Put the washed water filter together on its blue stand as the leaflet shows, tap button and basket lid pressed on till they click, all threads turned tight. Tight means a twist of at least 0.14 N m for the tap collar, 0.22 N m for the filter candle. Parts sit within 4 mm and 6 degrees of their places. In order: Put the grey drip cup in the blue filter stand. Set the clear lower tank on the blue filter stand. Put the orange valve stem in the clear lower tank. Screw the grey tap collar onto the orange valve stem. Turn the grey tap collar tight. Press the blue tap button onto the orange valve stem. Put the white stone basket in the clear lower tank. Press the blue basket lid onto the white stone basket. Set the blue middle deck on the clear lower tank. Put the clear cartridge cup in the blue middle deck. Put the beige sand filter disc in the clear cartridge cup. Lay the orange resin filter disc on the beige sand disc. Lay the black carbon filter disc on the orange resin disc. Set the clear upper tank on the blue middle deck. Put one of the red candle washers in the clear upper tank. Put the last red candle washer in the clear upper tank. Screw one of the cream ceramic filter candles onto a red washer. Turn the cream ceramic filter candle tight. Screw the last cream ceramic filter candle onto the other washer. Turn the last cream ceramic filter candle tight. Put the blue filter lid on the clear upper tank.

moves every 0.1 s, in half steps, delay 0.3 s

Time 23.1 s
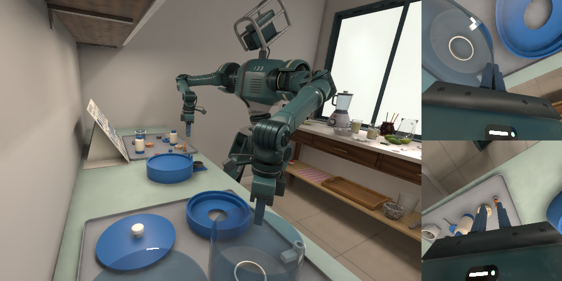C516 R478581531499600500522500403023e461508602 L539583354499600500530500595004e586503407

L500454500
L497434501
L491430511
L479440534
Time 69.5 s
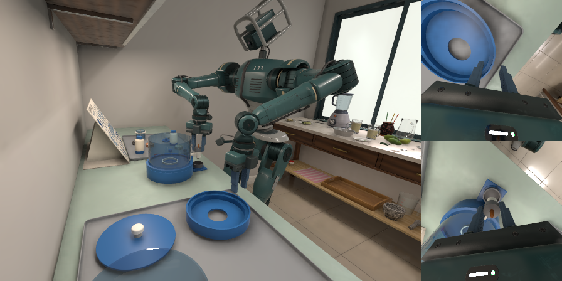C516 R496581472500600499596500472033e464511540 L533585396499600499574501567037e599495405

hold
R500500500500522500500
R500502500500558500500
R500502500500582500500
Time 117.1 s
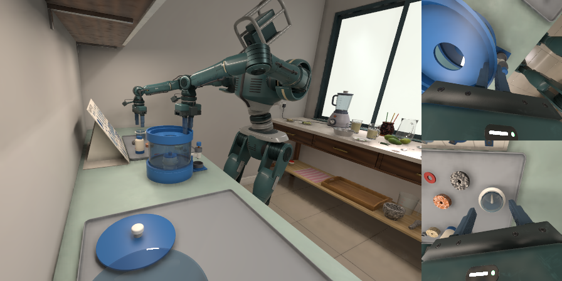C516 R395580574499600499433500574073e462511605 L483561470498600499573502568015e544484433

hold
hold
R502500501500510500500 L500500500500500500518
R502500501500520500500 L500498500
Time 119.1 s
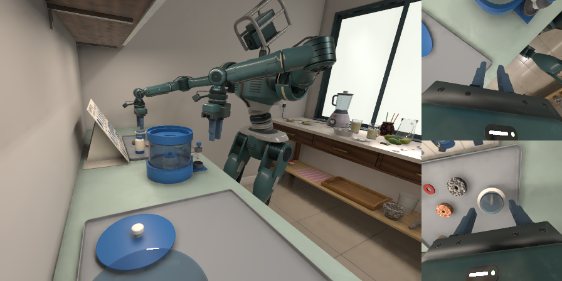C516 R395583575499600499447500585073e463512605 L516555424499600500560501580026e587481409

L559514418498492499500
L557514417500490500500
L558514416500490500500
L558514416500490500500e540508502
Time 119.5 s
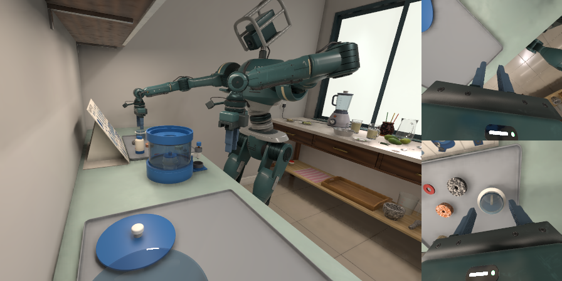C516 R395583575499600499447500585073e463512605 L527558407499600500554501584026e599484407

L558514416498490499500
L556514415498490499500
L558514416500490500500
L558512416500492500500
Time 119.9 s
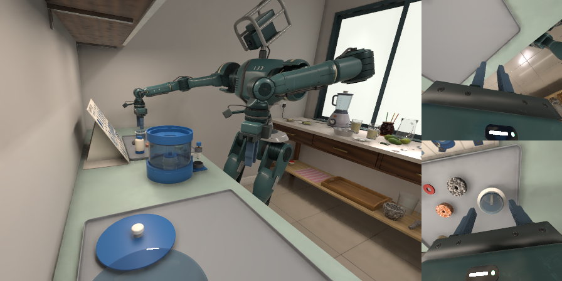C516 R395583575499600499447500585073e463512605 L540561389498600500548500588026e610487407

L558514416498492499500
L557514417498490499500
L557514417500490500500
L557514417500490500500
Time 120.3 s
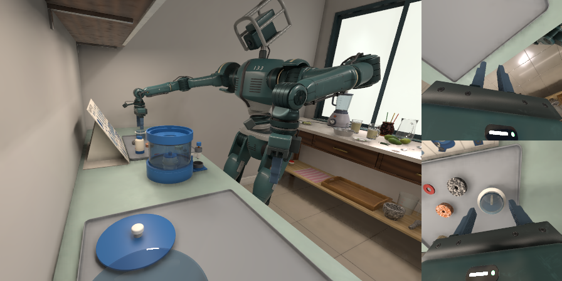C516 R395583575499600499447500585073e463512605 L554564369499600500542500591026e616490407

L552512422498492499500e474506497
L545510431498492499500
L533506448497494501500
L524506465498496499500
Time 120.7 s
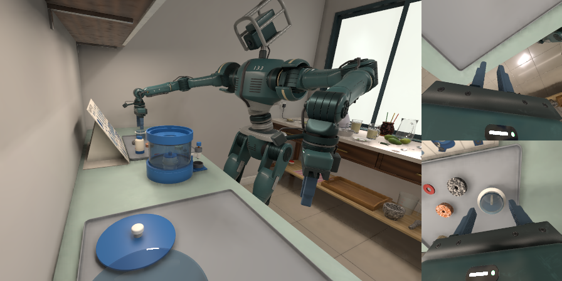C516 R395583575499600499447500585073e463512605 L567567351499600501534500594026e615494407

L512504482
L503502495
hold
hold
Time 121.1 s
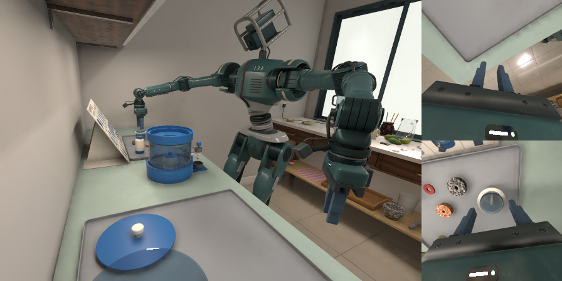C516 R395583575499600499447500585073e463512605 L573568341499600500531500595026e608496406

R500518500
R500534500500502500500
R500534500
R500522500
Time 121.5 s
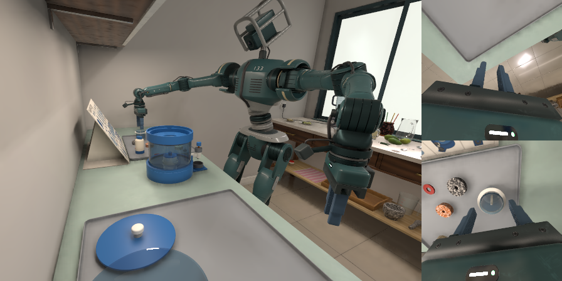C516 R395584575499600499447500585073e463513605 L574569341499600500531501595026e608496406

R500510500
R500504500
hold
R500500500500500500460
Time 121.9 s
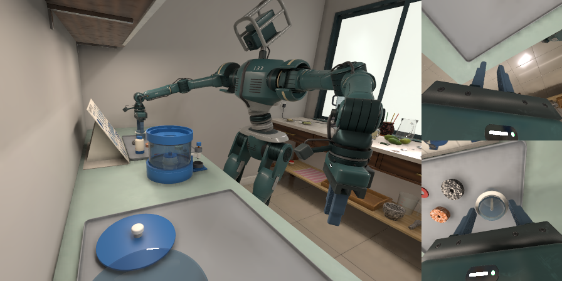C516 R395590575499600499448500585073e462515603 L574569341499600500531501595026e608496406

R500500500500500500460
R500500500500500500460
R500500500500500500490
R500500500500500500490
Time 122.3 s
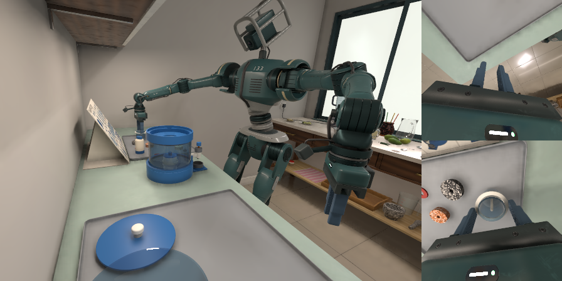C516 R395590574499600499448500585071e462515603 L574569341499600500531501595026e608496406

R500500500500500500490
hold
hold
hold
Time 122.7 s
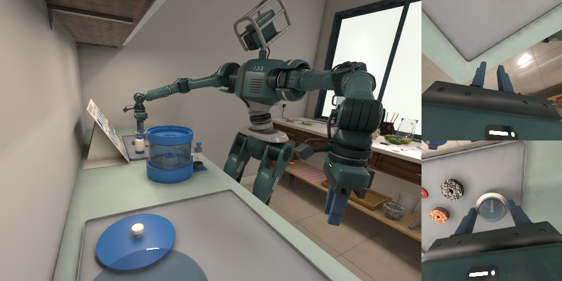C516 R395590574499600499448500585070e462515603 L574569341499600500531501595026e608496406

hold
R500500500500500500510
R500500500500500500506
hold
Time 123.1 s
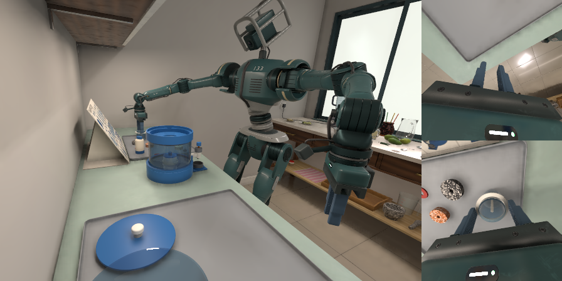C516 R395590574499600499448500585070e462515603 L574569341499600500531501595026e608496406

hold
R502498501
R504496502500498500500
R504496502
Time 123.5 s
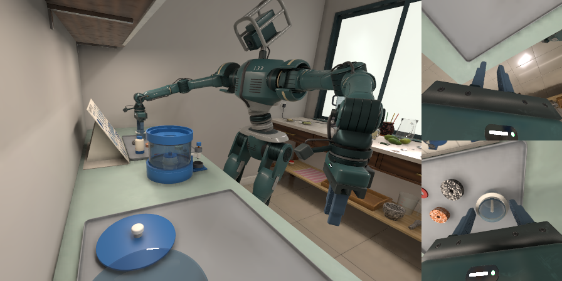C516 R395590574499600499448500585076e462515603 L574569341499600500531501595026e608496406

R502498501
hold
hold
R500500500500500500460
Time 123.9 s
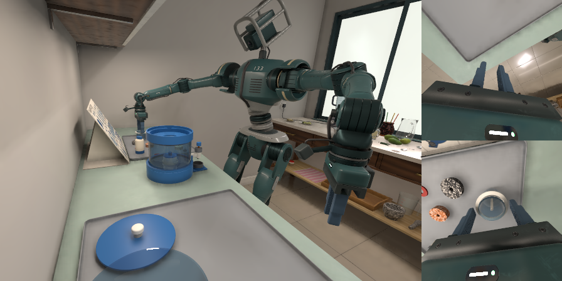C516 R396589575499600499447500585076e463514604 L574569341499600500531501595026e608496406

R500500500500500500460
R500500500500500500460
R500500500500500500460
R500500500500500500490
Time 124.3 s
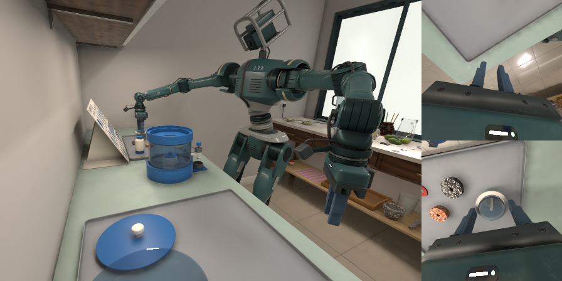C516 R396589575499600499447500585062e463514604 L574569341499600500531501595026e608496406

R500500500500500500490
R500500500500500500490
hold
hold
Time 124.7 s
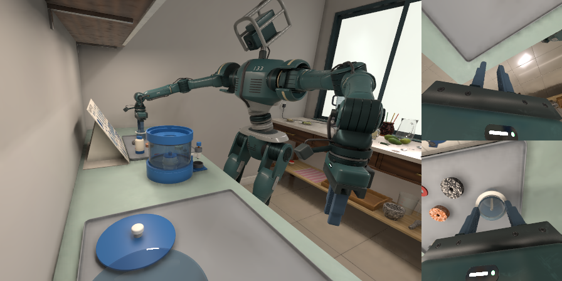C516 R396589575499600499447500585056e463514604 L574569341499600500531501595026e608496406

hold
hold
R501480498
R507458492
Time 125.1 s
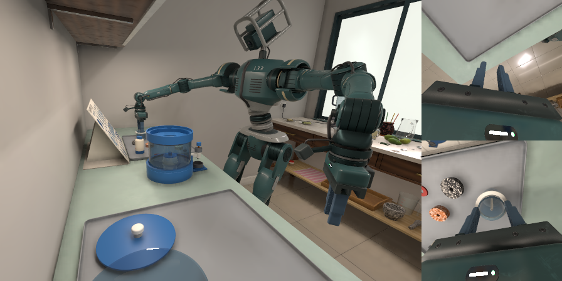C516 R396589575499600499447500585056e463514604 L574569341499600500531501595026e608496406

R519448469
R533450445500498500500
R542454427
R549458420501498498500
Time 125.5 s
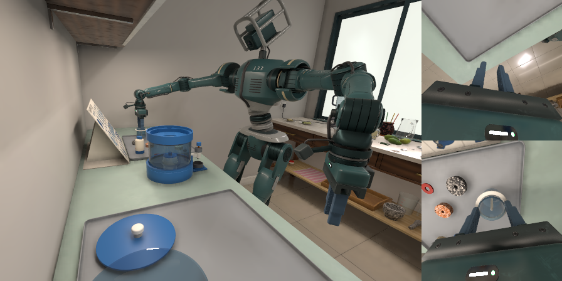C516 R397583573499600499447500585056e463512606 L574569341499600500531501595026e608496406

R549458415501496498500
R549458415
R549458415498498499500
R551458416498498499500e487490470
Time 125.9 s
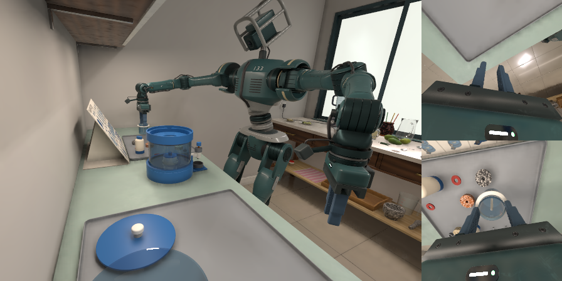C516 R407573557499600500446500584056e463509607 L574569341499600500531501595026e608496406

R551458416500496500500e485486464
R549460415
R549460415
R548458417500498500500
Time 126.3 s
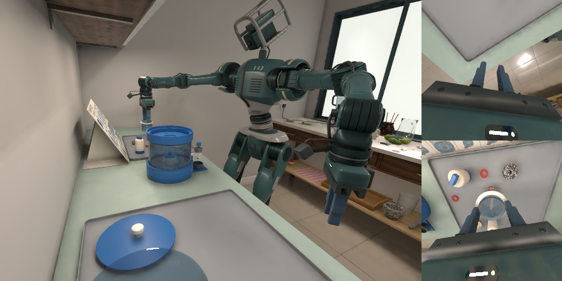C516 R418563538499600499444500583056e461508602 L574569341499600500531501595026e608496406

R551456416500496500500
R551458416
R549458415498496499500
R549458415
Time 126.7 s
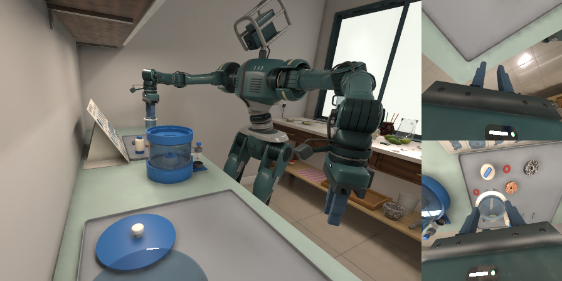C516 R431553517499600500442500582056e456505587 L574569341499600500531501595026e608496406

R549456415500498500500
R549458415500498500500
R549464415500496500500
R552472414
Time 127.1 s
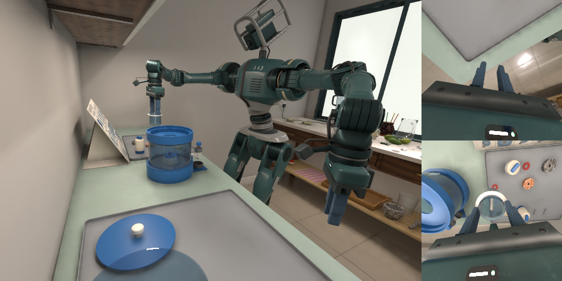C516 R442543498499600499440500580056e455502571 L574569341499600500531501595026e608496406

R554486411500498500500
R553496408500496500500
R552502410
R550506413497498501500
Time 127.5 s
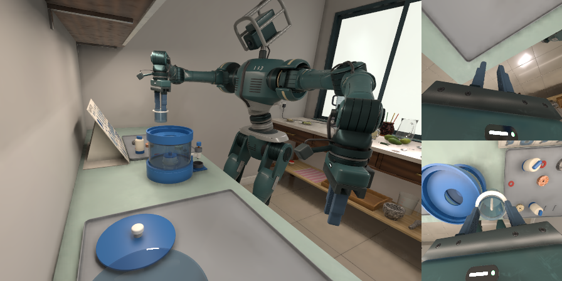C516 R453537478500600500439500579056e458499552 L574569341499600500531501595026e608496406

R541516429497498501500
R531528448
R518530471
R508526486
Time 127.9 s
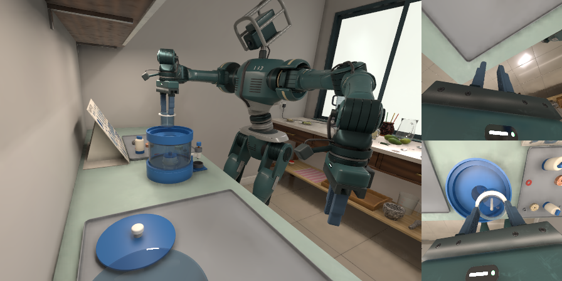C516 R463538461500600499437500578056e464498537 L574569341499600500531501595026e608496406

R503518495
R501512498
hold
hold
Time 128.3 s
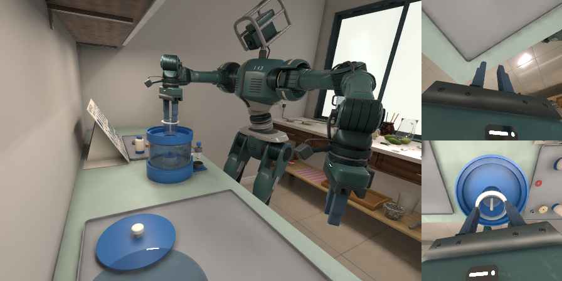C516 R467545456500600499437500578056e468500531 L574569341499600500531501595026e608496406

hold
hold
hold
R499502502
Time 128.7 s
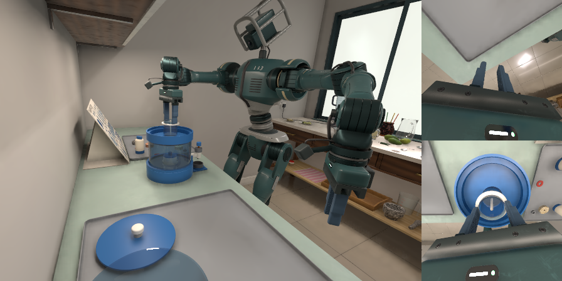C516 R467546455500600499437501578056e469501530 L574569341499600500531501595026e608496406

R497506501501498498500
R497510501
R500512500
R500512500
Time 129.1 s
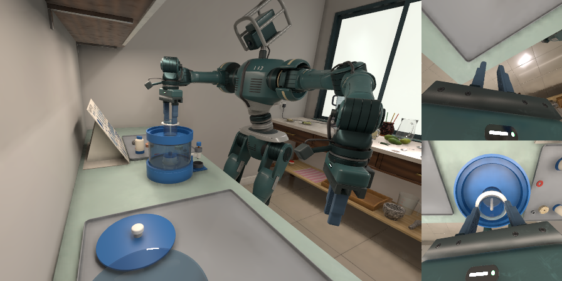C516 R466546456500600499436501577056e469501531 L574569341499600500531501595026e608496406

R499510502
R499510502
R500510500
R500510500
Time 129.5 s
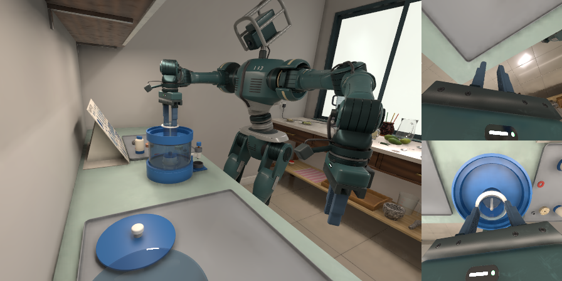C516 R466548456500600499436501577056e469502531 L574569341499600500531501595026e608496406

R500512500
R500512500
R500510500
R500510500
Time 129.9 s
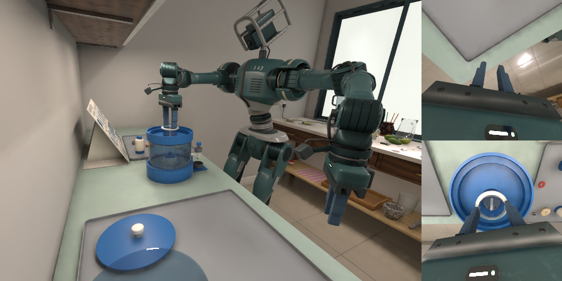C516 R466551456500600500436501577056e469503531 L574569341499600500531501595026e608496406

R500512500
R500512500
R500510500
R500510500
